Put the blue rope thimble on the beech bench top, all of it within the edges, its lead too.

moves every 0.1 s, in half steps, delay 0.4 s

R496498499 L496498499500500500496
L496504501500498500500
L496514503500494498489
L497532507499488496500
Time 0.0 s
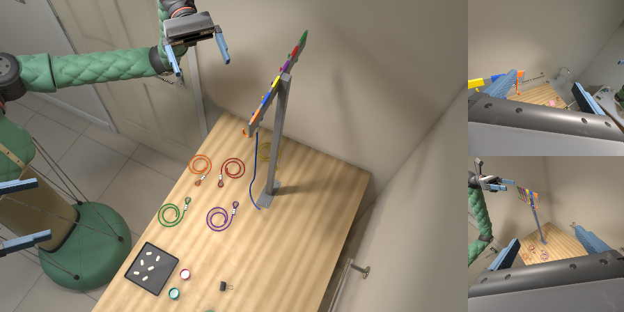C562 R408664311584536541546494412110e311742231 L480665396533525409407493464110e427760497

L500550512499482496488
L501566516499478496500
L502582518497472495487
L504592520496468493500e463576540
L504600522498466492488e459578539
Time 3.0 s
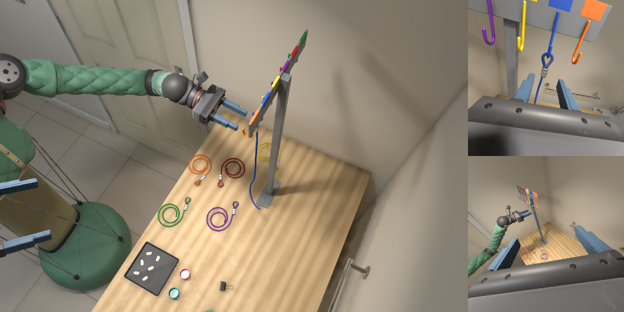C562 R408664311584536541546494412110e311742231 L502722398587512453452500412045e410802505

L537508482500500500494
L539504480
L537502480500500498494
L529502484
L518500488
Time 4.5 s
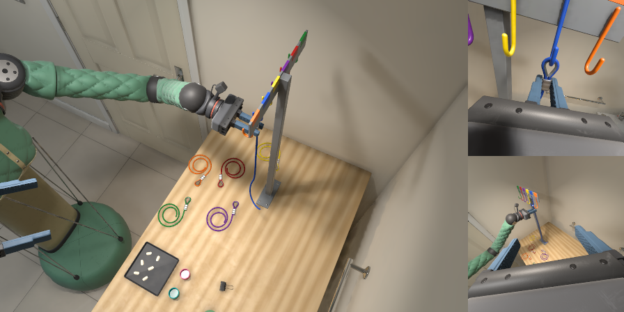C562 R408664311584536541546494412110e310742231 L515725392588512454454500411015e414801496

L492494502504500509500
L491492504507500515500
L489490506510500518500
L485488507513500524500
L481488508516500529500
L479486508517500533500
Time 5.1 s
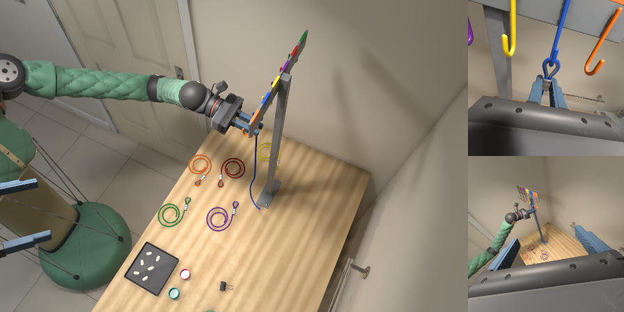C562 R408664311584536541546494412110e311742231 L515725392587516454453500412015e414800496

L479486508517500533500
L481486508517500533500
L481486508517500533500
L481484508517500533500
L481480508516502529500
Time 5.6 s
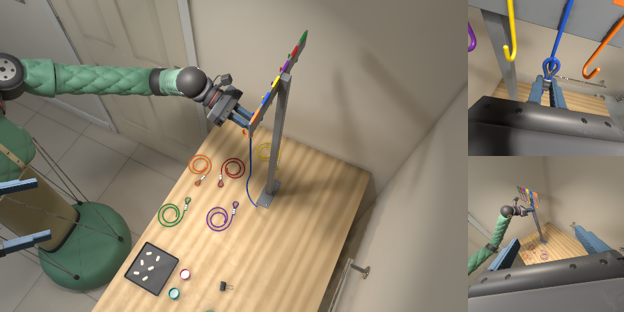C562 R408664311584536541546494412110e311742231 L512723394580542458453500411015e420789495

L479476508513502526500
L479476508510500520500e516446489
L477472509509500515500e511442506
L473470516506500511500e507452513
L457474521504500507500e501460526
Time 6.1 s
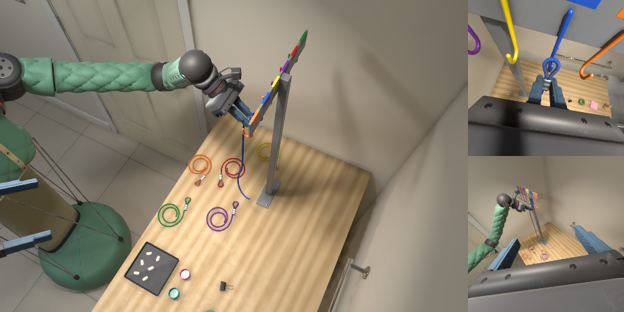C562 R408664311584536541546494412110e311742231 L508720396565568466453500412015e426775490

L444476527504500507500e494450552
L428482529504500509500e486438574
L415488525504502511500e481430579
L414502509504504511500e485446556
L429510492504506511500e493464526
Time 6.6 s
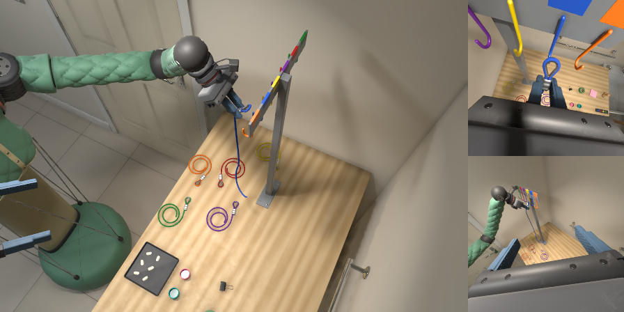C562 R408664311584536541546494412110e310742231 L501714400557577471453501411015e428762494

L449514482504506509500e499478506
L468508484503504505500e502486498
L482502489501502504500e503494493
L489498498
hold
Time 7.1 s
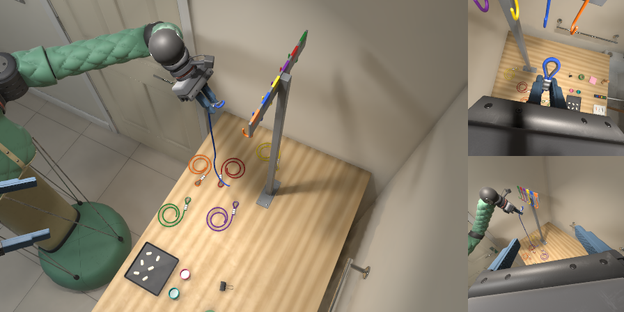C562 R407664312584536541546494412110e310742231 L482715403549583473451500413015e424747512

hold
hold
hold
hold
L497496496
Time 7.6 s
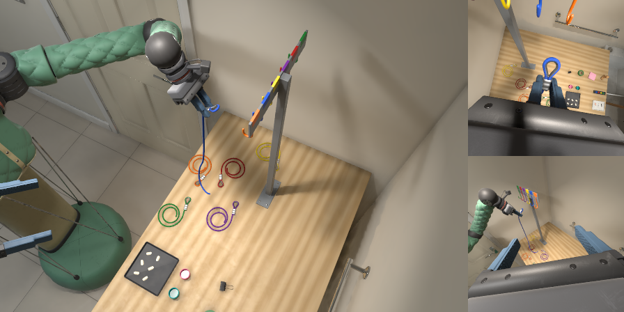C562 R408664311584536541546494412110e310742231 L479716401547584473450500413015e423744514

hold
hold
hold
hold
hold
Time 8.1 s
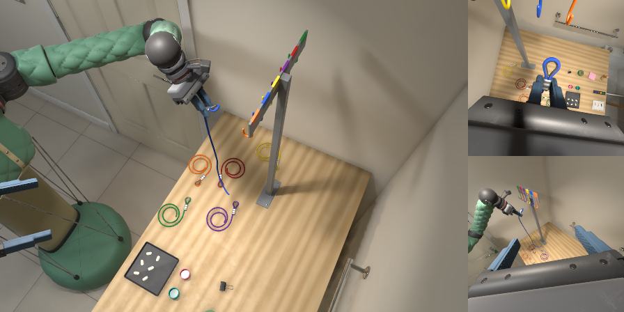C562 R408664311584536541546494412110e310742231 L479716401547584473450500413015e423744513

hold
L496496499
hold
hold
hold
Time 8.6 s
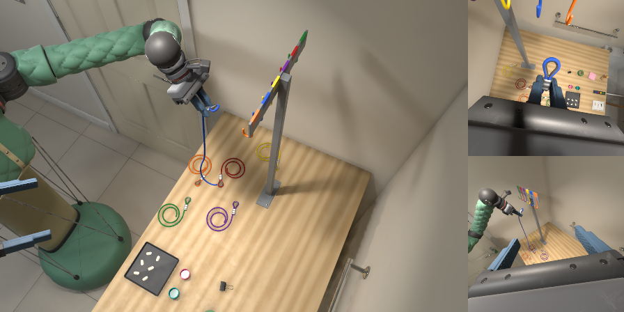C562 R408664311584536541546494412110e310742231 L479716401547584473450500413015e423744513

hold
hold
hold
hold
hold
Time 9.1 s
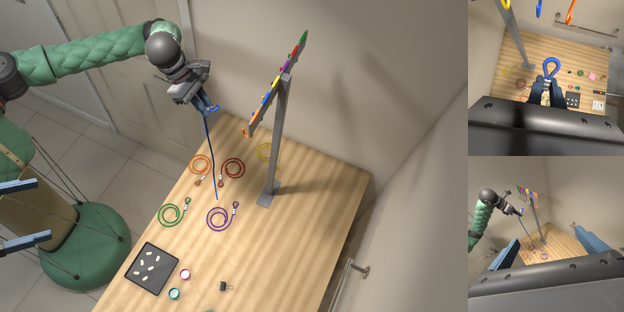C562 R408664311584536541546494412110e310742231 L479716401547584473450500413015e423744513

hold
hold
hold
hold
hold
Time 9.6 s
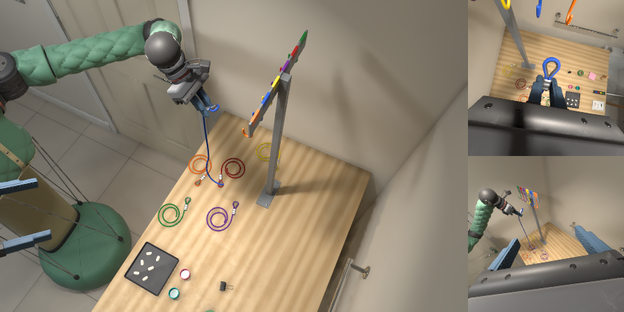C562 R408664311584536541546494412110e310742231 L479716401547584473450500413015e423744513

hold
hold
hold
hold
hold
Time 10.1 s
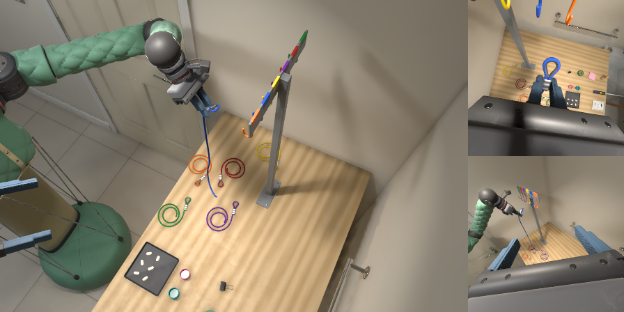C562 R408664311584536541546494412110e310742231 L479716401547584473450500413015e423744513

hold
hold
hold
hold
hold
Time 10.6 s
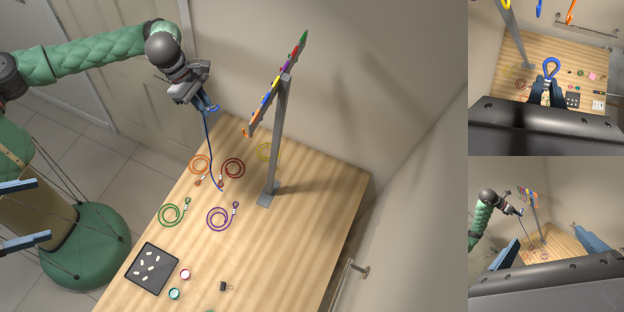C562 R408664311584536541546494412110e310742231 L479716401547584473450500413015e423744513

hold
hold
hold
hold
hold
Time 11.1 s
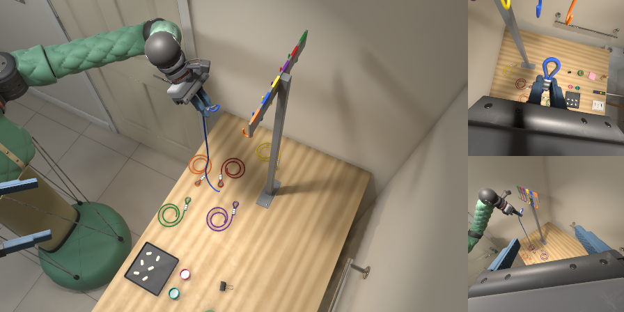C562 R408664311584536541546494412110e310742231 L479716401547584473450500413015e423744513

hold
hold
hold
hold
hold
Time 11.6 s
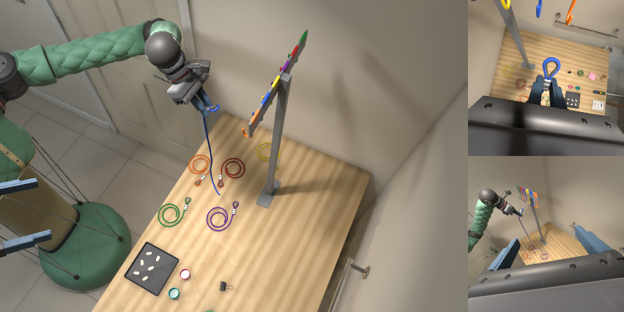C562 R408664311584536541546494412110e310742231 L479716401547584473450500413015e423744513

hold
hold
hold
hold
hold
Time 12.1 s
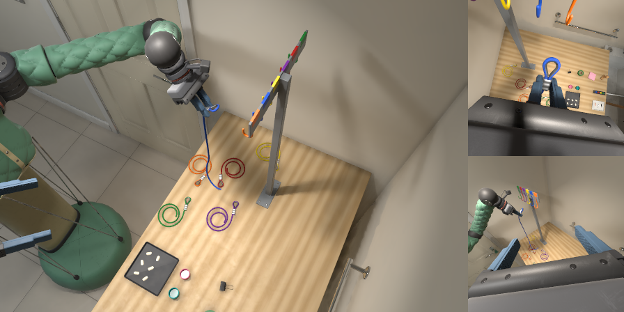C562 R408664311584536541546494412110e310742231 L479716401547584473450500413015e423744513

hold
hold
hold
hold
hold
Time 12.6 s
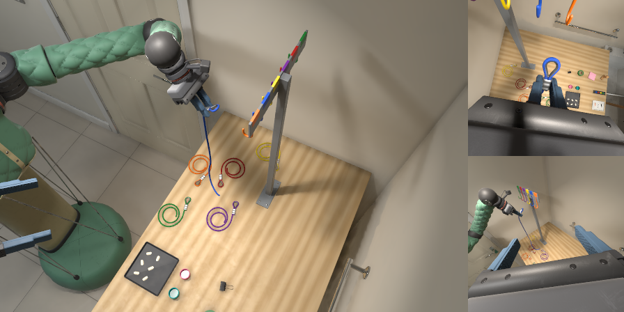C562 R408664311584536541546494412110e310742231 L479716401547584473450500413015e423744513

hold
hold
L489504488
L483512475500498500500
L475524456
L468530443502498500500
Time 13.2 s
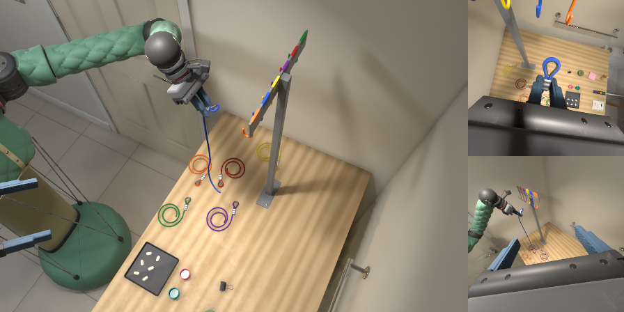C562 R408664311584536541546494412110e310742231 L479716401547584473450500413015e423744513

L458542425502496502500
L455548415500496502500
L449556408500496502500e520510439
L449554410500496502500e518494445
L449554410500496502500e519502433
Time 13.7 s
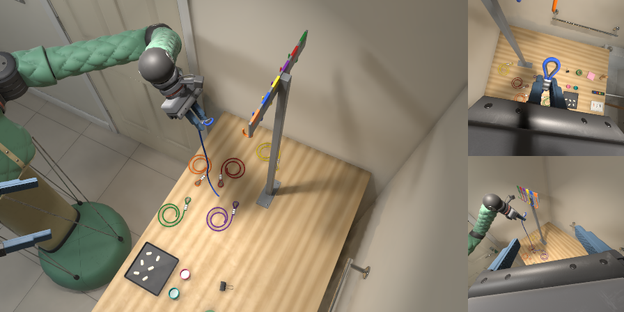C562 R408664311584536541546494412110e310742231 L475721393547584474451500413015e425746509

L452556414500496502500e518520427
L459570418500496502500
L469578427500496502500
L478596439
L491602455500498502500
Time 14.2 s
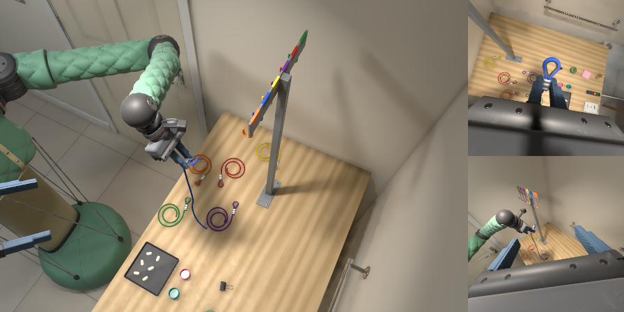C562 R408664311584536541546494412110e310742231 L462737369547585477455500411015e429747495

L503606473
L513612483500500502500
L524612489500500502500
L531608490501500504500
L540606486
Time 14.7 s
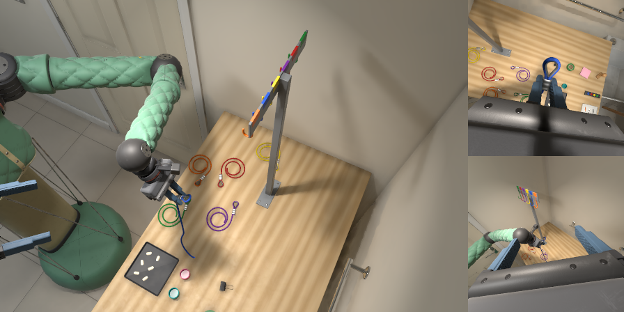C562 R408664310584536541546494412110e310742231 L457760352546586479458500409015e431757482

L546600483500500502500
L551600480500500502500
L557596478500500502500
L560592476500500502500
L562592475500500502500
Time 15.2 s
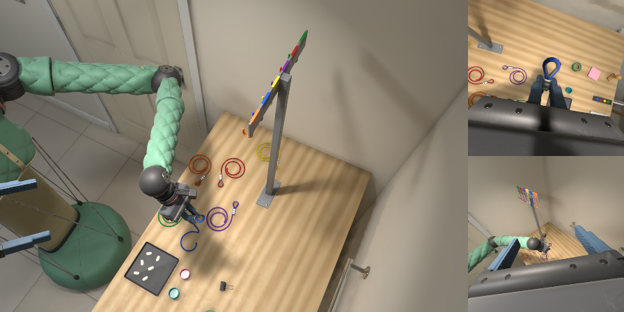C562 R408664311584536541546494412110e310742231 L465789348544588480458500409015e429771481

L562588475500500502500
L564590475
L564590475500500502500
L564588475
L564586475500500502500
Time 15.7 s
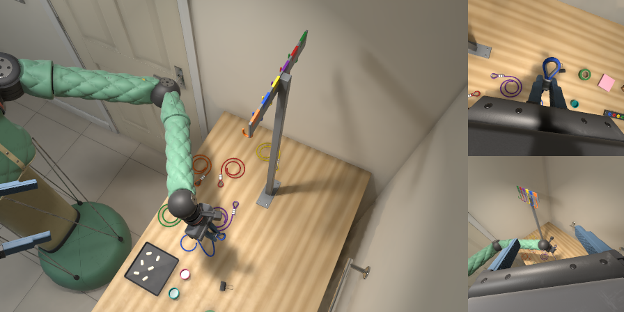C562 R408664311584536541546494412110e310742231 L481815341541589481458500409015e427780475

L564588475
L564588475500500502500
L562586475
L559584478500500502500
L549580482
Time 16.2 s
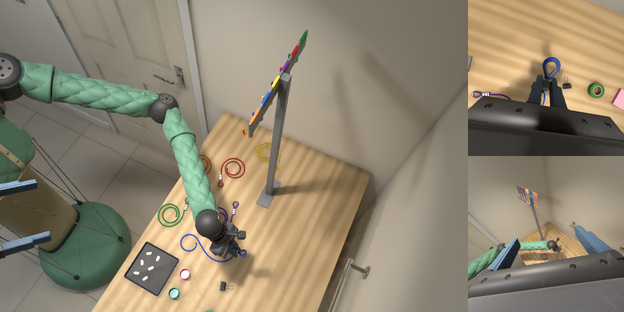C562 R408664311584536541546494412110e310742231 L498839334538591482458500409015e425788462

L536570487502500500500
L523564491502500500500
L512544498500500502500
L506532501
L502512502
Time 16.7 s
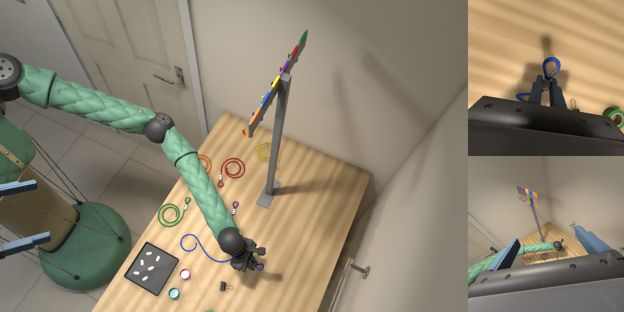C562 R408664310584536541546494412110e310742231 L513863328536592483458500409015e422793444

hold
hold
L498496502
L498500502
L498506502
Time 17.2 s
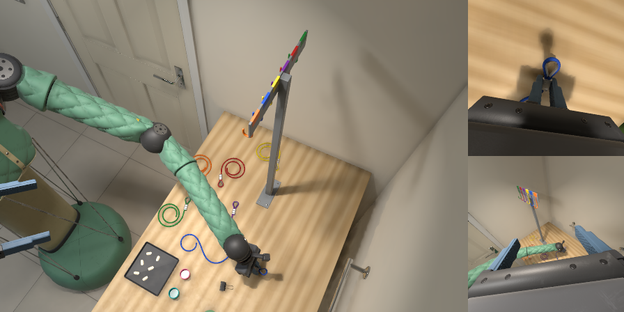C562 R407664311584536541546494412110e310742231 L515873326535592483458500409015e419796435

L498508502
L496508503
L497506505
L499508504
L499508504
R499498504 L497496505
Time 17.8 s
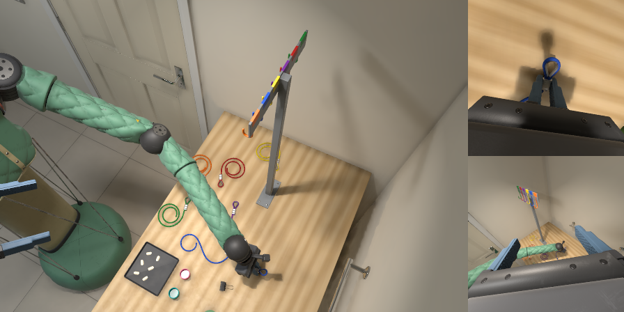C562 R408664310584536541546494412110e310742231 L516874326535592483458500409015e418796434

hold
hold
hold
hold
hold
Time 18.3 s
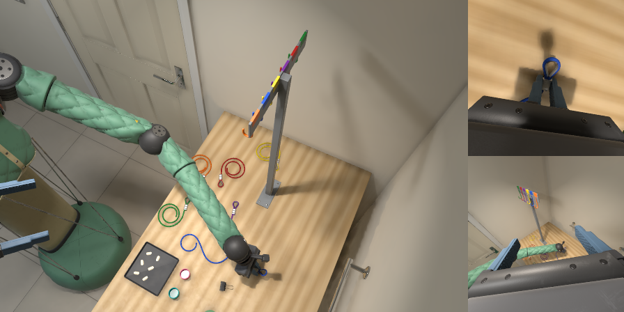C562 R407664311584536541546494412110e310742231 L515875326536592483458500409015e418797434

L498496502500500500517
hold
L500496502
hold
L496488503500500498506
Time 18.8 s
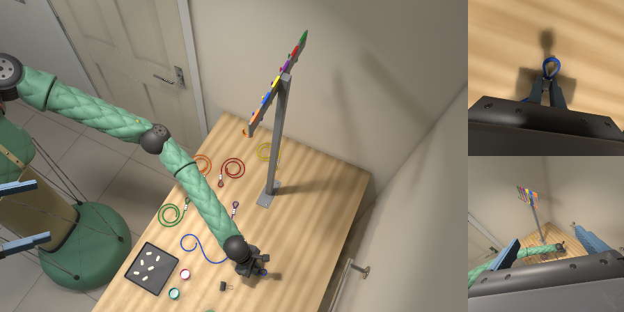C562 R408665310584536541546494412110e310742231 L515875326535592484458500409015e418797434

L493474505
L487452509500500500512
L480432512
L466420515498500500511
L454414524
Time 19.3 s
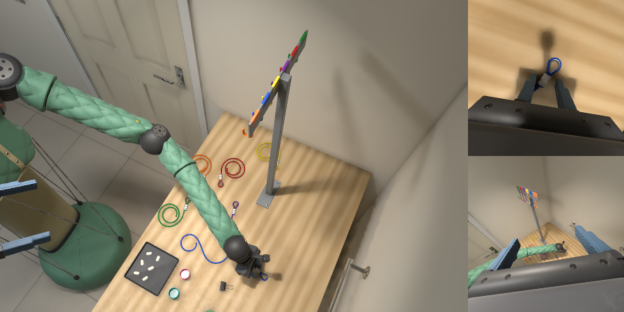C562 R408665310584536541546494412110e310742231 L515875326535592484458500409038e418797434

L444412527500500502510
L440410528
L438414529500500502509
L436412529
L436412529500500500510
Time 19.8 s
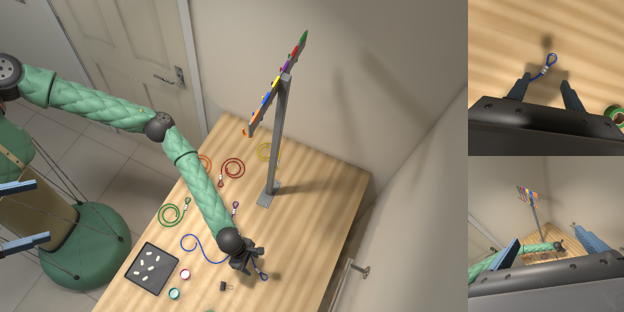C562 R407664311584536541546494412110e310742231 L509859329536592483458500409061e422793447

L436414529
L439416531500500502510
L439416531
L440418528500500502507
L446428525
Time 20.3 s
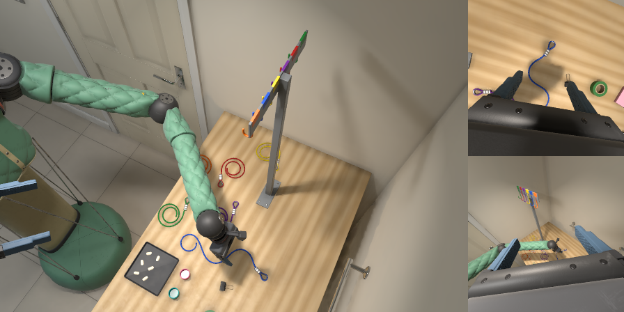C562 R408664310584536541546494412110e310742230 L494836336536592483458500409090e425787464

L457440519500500502503
L468456514
L482476510
L491488504
L496496503500500500500
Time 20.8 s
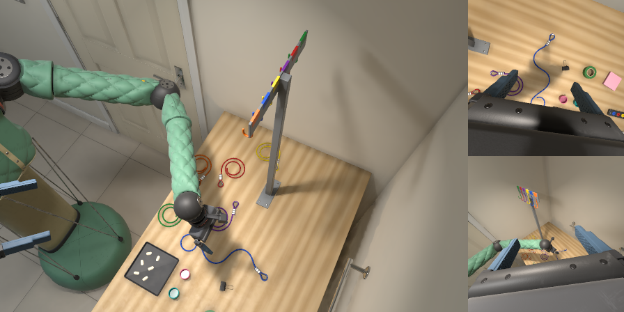C562 R407664311584536541546494412110e310742231 L480818343536592483458500409107e426781474

L498496502
hold
hold
hold
L499496504
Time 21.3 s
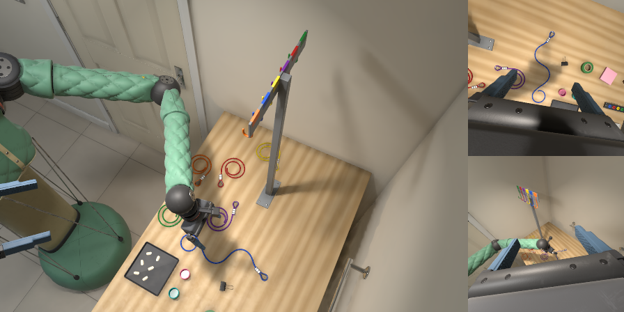C562 R408665311584536541546494412110e310742231 L475810345535592484458500409110e427779477

L499498506
hold
hold
L498496502
hold
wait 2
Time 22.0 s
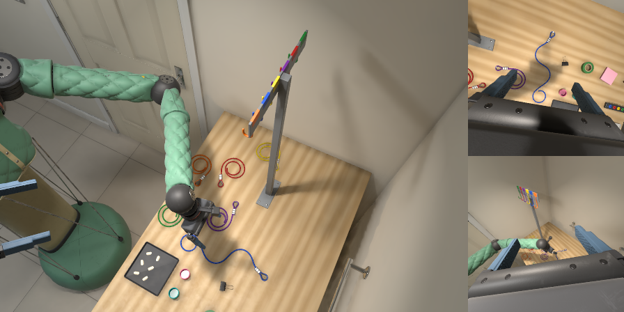C562 R408664311584536541546494412110e310742230 L475810346535592484458500409110e427779477

hold
hold
hold
hold
hold
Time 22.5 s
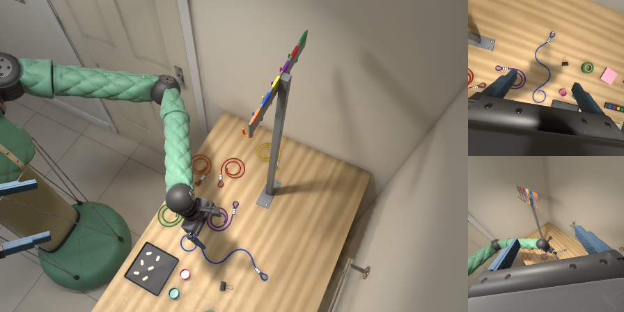C562 R408664311584536541546494412110e310742230 L475810346535592484458500409110e427779477

hold
hold
hold
hold
hold
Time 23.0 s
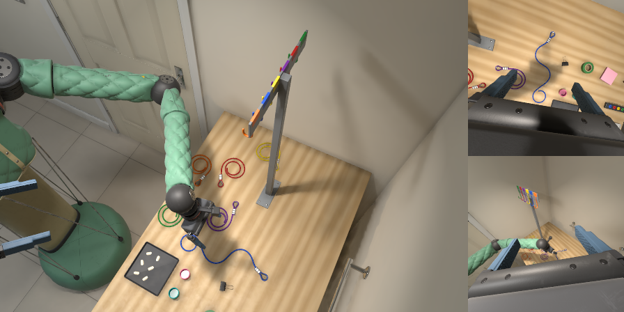C562 R408664311584536541546494412110e310742231 L475810346535592484458500409110e427779477

done
